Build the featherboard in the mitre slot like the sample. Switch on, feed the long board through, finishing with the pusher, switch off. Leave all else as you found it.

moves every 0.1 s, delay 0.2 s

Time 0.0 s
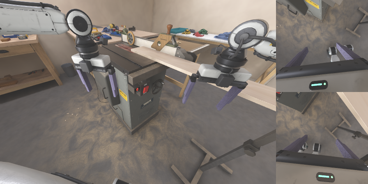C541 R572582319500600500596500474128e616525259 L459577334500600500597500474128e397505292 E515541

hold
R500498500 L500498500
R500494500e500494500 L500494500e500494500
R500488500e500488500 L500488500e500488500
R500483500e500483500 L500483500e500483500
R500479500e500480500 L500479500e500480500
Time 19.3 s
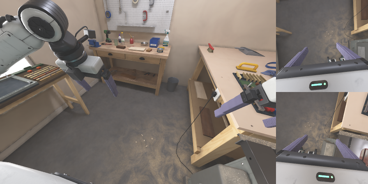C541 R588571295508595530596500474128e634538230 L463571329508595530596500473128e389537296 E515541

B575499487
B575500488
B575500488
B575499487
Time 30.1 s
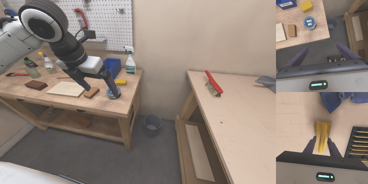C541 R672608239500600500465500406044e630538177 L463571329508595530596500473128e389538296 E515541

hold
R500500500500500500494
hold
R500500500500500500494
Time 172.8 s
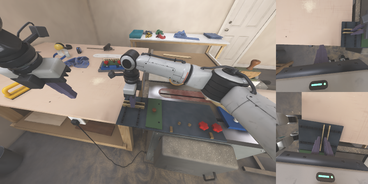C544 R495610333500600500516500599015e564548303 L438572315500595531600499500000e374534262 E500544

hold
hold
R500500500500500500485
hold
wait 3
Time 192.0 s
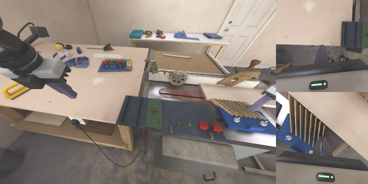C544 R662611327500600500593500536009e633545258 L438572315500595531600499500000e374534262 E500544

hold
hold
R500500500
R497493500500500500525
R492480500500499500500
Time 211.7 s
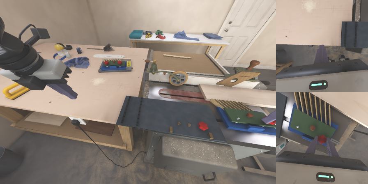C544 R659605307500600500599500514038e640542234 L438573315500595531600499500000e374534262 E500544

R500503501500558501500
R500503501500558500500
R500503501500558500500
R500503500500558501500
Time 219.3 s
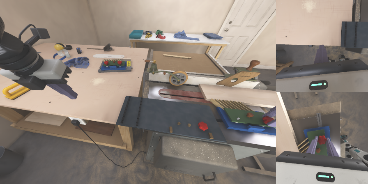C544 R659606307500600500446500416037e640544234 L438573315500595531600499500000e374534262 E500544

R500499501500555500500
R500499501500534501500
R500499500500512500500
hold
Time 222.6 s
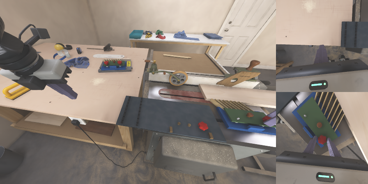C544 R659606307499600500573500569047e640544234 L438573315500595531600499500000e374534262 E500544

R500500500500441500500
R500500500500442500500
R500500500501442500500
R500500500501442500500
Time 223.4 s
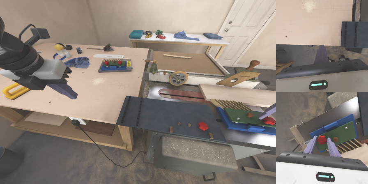C544 R659606307499600500419500558047e640545234 L438573315500595531600499500000e374534262 E500544

hold
hold
hold
hold
hold
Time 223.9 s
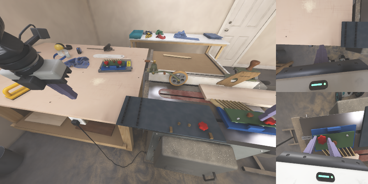C544 R659606307499600500409499541047e640545234 L438573315500595531600499500000e374534262 E500544

R499501500
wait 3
R501500500500504500460
R501500500500511500460
R500500500500530500460
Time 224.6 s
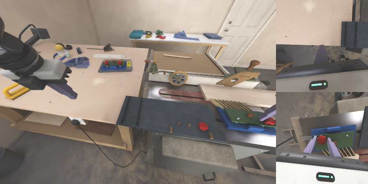C544 R659606307499600500409499541047e640545234 L438573315500595531600499500000e374534262 E500544

R499500500500548500500
R500500500500557500490
R500500500500559500490
R500500500500559500490
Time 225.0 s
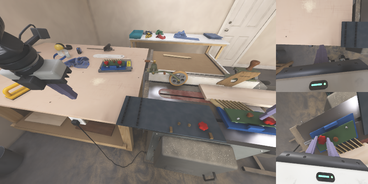C544 R659606307499600500427500568038e640545234 L438573315500595531600499500000e374534262 E500544

R500499500499558500500
R500499500499558500500
R500499500500559500500
R500499499500559500500e501496499
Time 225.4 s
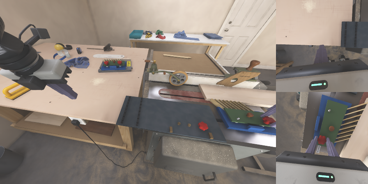C544 R659606307500600500517500599038e640545234 L438573315500595531600499500000e374534262 E500544

R500499499500559501500
R500499499500559501500
R499499500499558501500
R499499500499558501500
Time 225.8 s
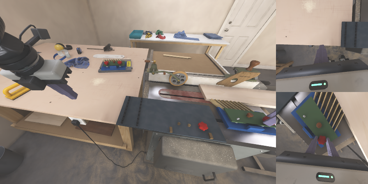C544 R659606307500600501587499549038e640544234 L438573315500595531600499500000e374534262 E500544

R499499499500559501500
R499499499500559501500
R499499499500559501500
R499499500500559501500
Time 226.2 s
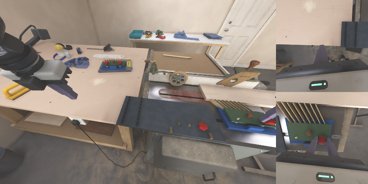C544 R659606307501600500593500464038e640545234 L438573315500595531600499500000e374534262 E500544

R499499500500558501500
R499499500500558501500
R499499500500559501500
R499499500500559501500
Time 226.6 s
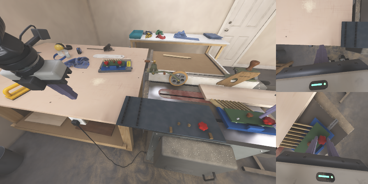C544 R659607307500600500531500405038e640545234 L438573315500595531600499500000e374534262 E500544

R499499500500558501500
R499499500501558500500
R499499500501559500500
R499499501500559501500
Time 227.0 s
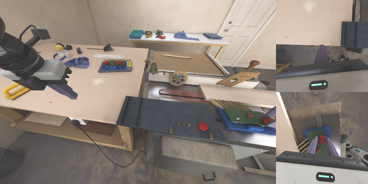C544 R659607307500600500456500410038e640545234 L438573315500595531600499500000e374534262 E500544

R499499501500555500500
R499499501500534500500
R499499500501512500500
hold
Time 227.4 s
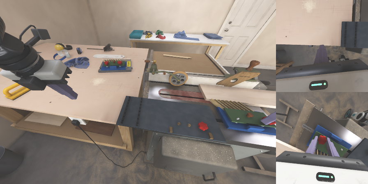C544 R659607307500600500401500486038e640546234 L438573315500595531600499500000e374534262 E500544

hold
R500497501500496500510 L500499500
R500497501500488500509
R499497501500469500500
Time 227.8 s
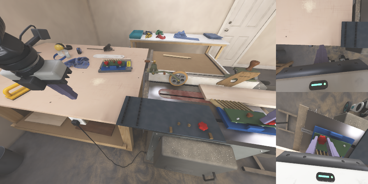C544 R659607307500600500400500497038e640545234 L438573315500595531600499500000e374534262 E500544

R499498500501451500500
R499498500501443500500 L499500500
R501500499500442500500
R501501500500442500500
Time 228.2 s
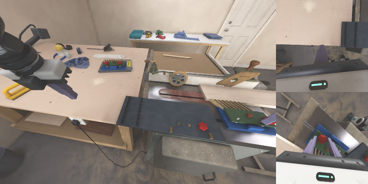C544 R659606307500600500411500455048e640545234 L438573315500595531600499500000e374534262 E500544

R500501500500441500500
R500500499500441500500
R500500500500442500500
R500500500500442500500
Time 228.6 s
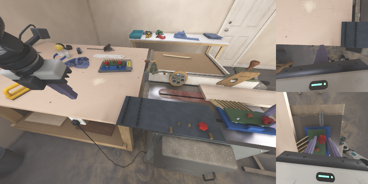C544 R659606307499600500467500405047e640545234 L438573315500595531600499500000e374534262 E500544

R500500500500441500500
R500500500501441500500
R500500500501441500500
R500500500500441499500
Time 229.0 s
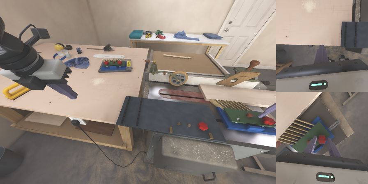C544 R659606307499600500553500415047e640546234 L438573315500595531600499500000e374534262 E500544

R500500500500442499500
R500500500500442500500
R500500500500441500500
R500500500500441500500
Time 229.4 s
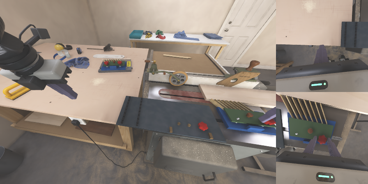C544 R659606307500600500600500498047e640545234 L438573315500595531600499500000e374534262 E500544

R500500500501442500500
R500500500501442500500
R500500500500441499500
R500500500500441499500
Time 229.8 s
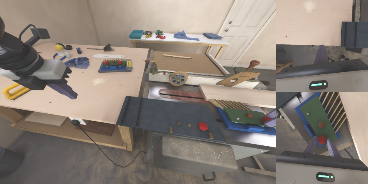C544 R659606307499600500565500576047e640546234 L438573315500595531600499500000e374534262 E500544

R500500500500442500500
R500500500500442500500
R500500500500441500500
R500500500500441500500
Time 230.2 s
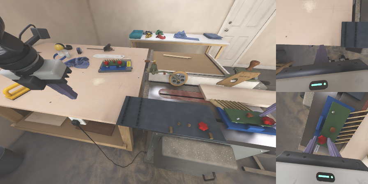C544 R659606307500600500482500598047e640546234 L438573315500595531600499500000e374534262 E500544

R500500500501446500500
R500500500501466500500
R500500500500488500500
hold
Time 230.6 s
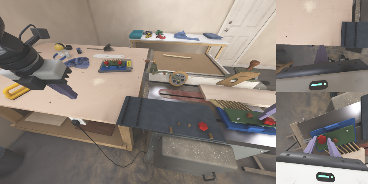C544 R659606307500600500413500550047e640545234 L438573315500595531600499500000e374534262 E500544

hold
hold
hold
R500501500
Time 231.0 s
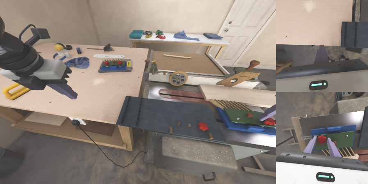C544 R659606307500600500408500540047e640545234 L438573315500595531600499500000e374534262 E500544

hold
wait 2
R500500500500503500460
R500500500500511500460
R500500500500530500460
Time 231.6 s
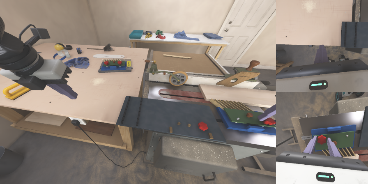C544 R659606307500600500409500540047e640545234 L438573315500595531600499500000e374534262 E500544

R500500500500548500461
R500500500500557500500
R500500500500559501500
R500500500500559501500
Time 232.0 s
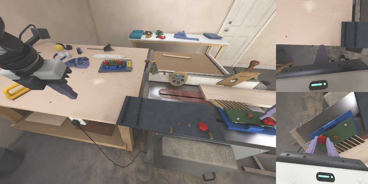C544 R659606307500600500442500581038e640545234 L438573315500595531600499500000e374534262 E500544

R500500500500558501500
R500500500500558501500
R500500500499559501500
R500500500499559501500e500498501
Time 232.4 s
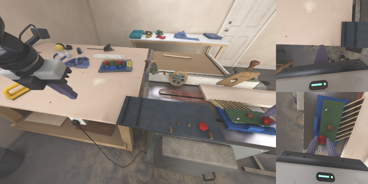C544 R659606307500600501526499597038e640545234 L438573315500595531600499500000e374534262 E500544

R500500500500559501500
R500500499500559500500
R499500499500558501500
R499500499500558501500
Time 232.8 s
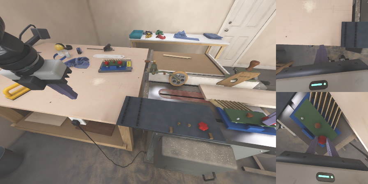C544 R659606307500600500587500550038e640545234 L438573315500595531600499500000e374534262 E500544

R499500500499559501500
R499500500499559501500
R499500500500559501500
R499500499500558501500
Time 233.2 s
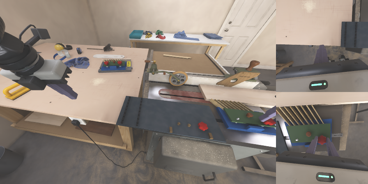C544 R659607307500600500589500455038e640545234 L438573315500595531600499500000e374534262 E500544

R499500500500558501500
R499500500500559501500
R499499500500559501500
R499499500500558501500
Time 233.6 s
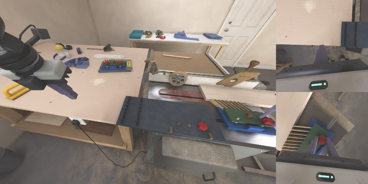C544 R659607307500600500521500402038e640545234 L438573315500595531600499500000e374534262 E500544

R499499500500558501500
R499499500500559501500
R499499500500559500500
R499499500500559500500
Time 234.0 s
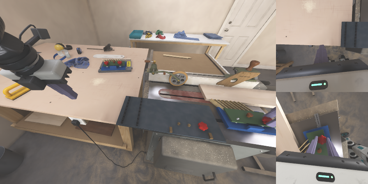C544 R659607307500600500447500415038e640545234 L438573315500595531600499500000e374534262 E500544

R499499501500555500500
R499499501500534500500
R499499500501512500500
hold
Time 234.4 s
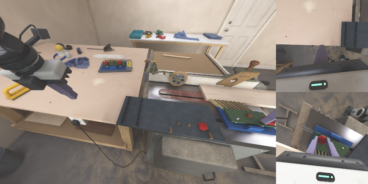C544 R659607307500600500400500492038e640546234 L438573315500595531600499500000e374534262 E500544

hold
R500499501500496500510
R500499501500489500509
R500499500500470500500
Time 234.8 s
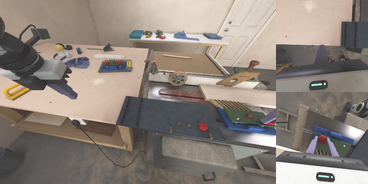C544 R659607307500600500400500496038e640545234 L438573315500595531600499500000e374534262 E500544

R499499500500452500500
R500500500500445500500
R501501500500444500500
R501501500500443500500
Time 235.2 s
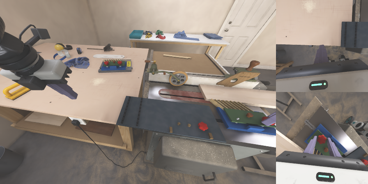C544 R659606307500600500416500446047e640546234 L438573315500595531600499500000e374534262 E500544

R500500500500443500500
R499500500500443500500
R500500500500443500500
R500500500500443500500
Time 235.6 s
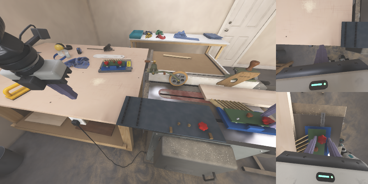C544 R659606307500600500486500401047e640546234 L438573315500595531600499500000e374534262 E500544

R500500500500443500500
R500500500500443500500
R500500499500443500500
R500500500500443500500
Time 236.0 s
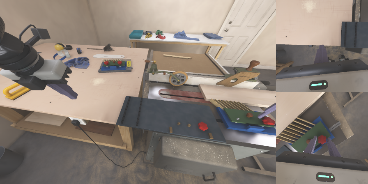C544 R659606307500600500558500418047e640546234 L438573315500595531600499500000e374534262 E500544

R500500500501443500500
R500500500501443500500
R500500500500443499500
R500500500500443499500
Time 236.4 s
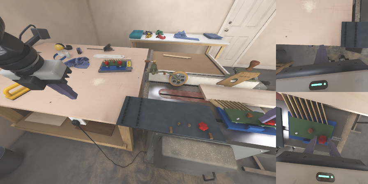C544 R659606307499600501600501502047e640546234 L438573315500595531600499500000e374534262 E500544

R500500500500443500500
R500500500500443500500
R500500500500444500500
R500500500501444500500
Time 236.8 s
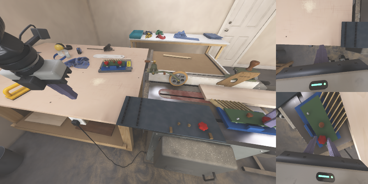C544 R659606307500600500564500577047e640546234 L438573315500595531600499500000e374534262 E500544

R500500500501443500500
R500500500500443500500
R500500500500447500500
R500500501500467500500
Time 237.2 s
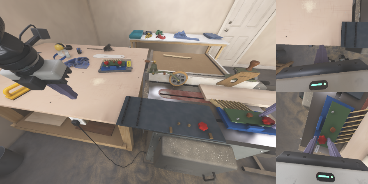C544 R659606307499600500483500599047e640545234 L438573315500595531600499500000e374534262 E500544

R500500500500488500500
hold
hold
R500500500500504500460
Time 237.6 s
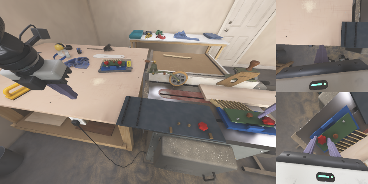C544 R659607307499600500446500584047e640546235 L438573315500595531600499500000e374534262 E500544

R500500500500511500460
R500499500500529500460
R500499500500547500460
R500500500500555500490
